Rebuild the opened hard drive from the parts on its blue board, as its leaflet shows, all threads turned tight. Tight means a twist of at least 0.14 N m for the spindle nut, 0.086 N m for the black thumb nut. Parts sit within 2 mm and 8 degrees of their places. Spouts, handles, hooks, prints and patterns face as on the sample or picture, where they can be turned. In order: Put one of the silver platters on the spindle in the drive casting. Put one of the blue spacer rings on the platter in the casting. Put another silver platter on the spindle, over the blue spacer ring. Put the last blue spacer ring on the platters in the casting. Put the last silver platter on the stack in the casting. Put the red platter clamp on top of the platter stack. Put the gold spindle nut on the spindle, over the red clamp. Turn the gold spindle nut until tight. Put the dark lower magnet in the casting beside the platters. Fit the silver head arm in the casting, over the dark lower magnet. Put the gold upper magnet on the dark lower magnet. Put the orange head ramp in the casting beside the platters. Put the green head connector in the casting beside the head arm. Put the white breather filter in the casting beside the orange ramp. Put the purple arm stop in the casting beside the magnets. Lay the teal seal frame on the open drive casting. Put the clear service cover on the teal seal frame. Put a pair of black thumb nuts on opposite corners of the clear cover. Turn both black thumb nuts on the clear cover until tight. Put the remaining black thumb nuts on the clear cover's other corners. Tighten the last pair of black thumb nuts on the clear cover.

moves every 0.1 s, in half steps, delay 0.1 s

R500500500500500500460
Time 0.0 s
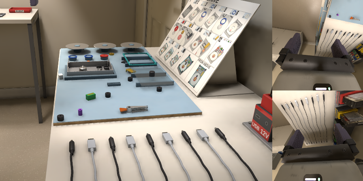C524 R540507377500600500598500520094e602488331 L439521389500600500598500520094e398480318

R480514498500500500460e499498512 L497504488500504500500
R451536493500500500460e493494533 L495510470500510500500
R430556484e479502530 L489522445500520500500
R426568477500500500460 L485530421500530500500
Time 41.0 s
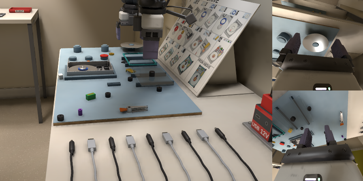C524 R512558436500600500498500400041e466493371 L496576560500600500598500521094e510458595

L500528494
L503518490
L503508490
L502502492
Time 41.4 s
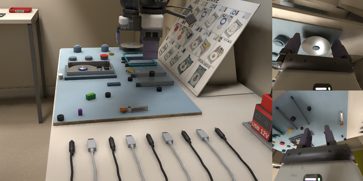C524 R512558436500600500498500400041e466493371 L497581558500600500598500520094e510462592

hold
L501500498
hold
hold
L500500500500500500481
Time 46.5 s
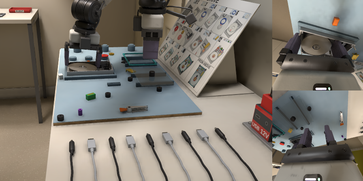C524 R512558436500600500498500400041e466493371 L457581482489599497596512525094e498496545

hold
hold
hold
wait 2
L502484501500500500460e496496511
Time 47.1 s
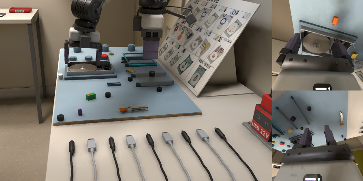C524 R512558436500600500498500400041e466493371 L457580482489599497596512525094e499496546

L504466507500500500460e504492522
L512456531501502498460
L523456553502502494500
L533472577502502492460
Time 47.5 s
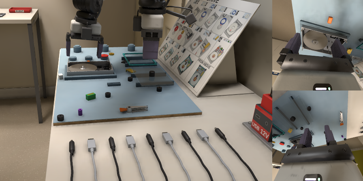C524 R512558436500600500498500400041e466493371 L459572488490600498597510524083e501492554

L539492591503504490460
L543512599503504490463
L540524594502502492500
L534528579502502492500
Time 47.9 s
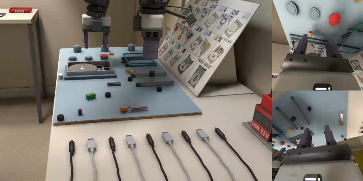C524 R512558436500600500498500400041e466493371 L468573508497600500597503522047e505484568

L526528560502502494500
L517522539501502496500
L511516520
hold
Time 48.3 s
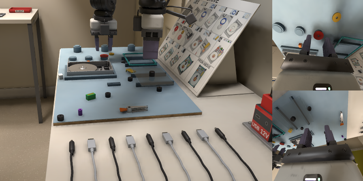C524 R512558436500600500498500400041e466493371 L472578517500600500598500521037e505482573

L500502500
hold
hold
L500516500
L500530500
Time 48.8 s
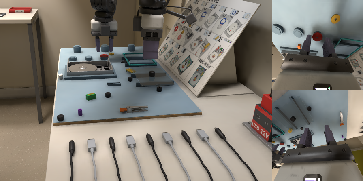C524 R512558436500600500498500400041e466493371 L472578517500600500598500521037e505482572

L498528499
L500516500
L500508500
hold
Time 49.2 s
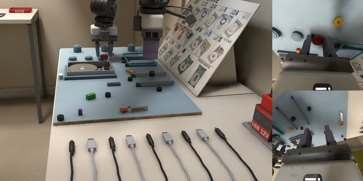C524 R512558436500600500498500400041e466493371 L472583517500600500598500521037e504484570

hold
hold
L500500500498500499463
hold
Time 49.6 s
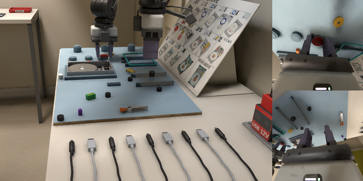C524 R512558436500600500498500400041e466493371 L472583517500600500598500521037e504484570

L499500502500500500500
hold
hold
hold
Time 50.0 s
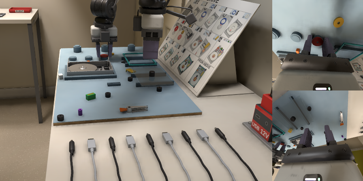C524 R512558436500600500498500400041e466493371 L472584517500600500598500521032e504484570

L501498498
L501486496
L497474489
L486472462
L477476432
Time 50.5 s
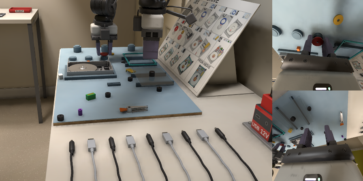C524 R512558436500600500498500400041e466493371 L472580516500600500598500521032e505484570

L468482405
L466488398
L466494393
L465498397
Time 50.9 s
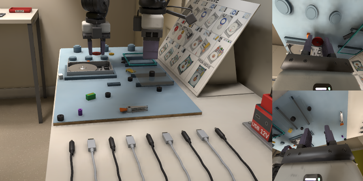C524 R512558436500600500498500400041e466493371 L465576496500600500598500521032e501492555

L469502411
L475506430
L487508454
L493508475
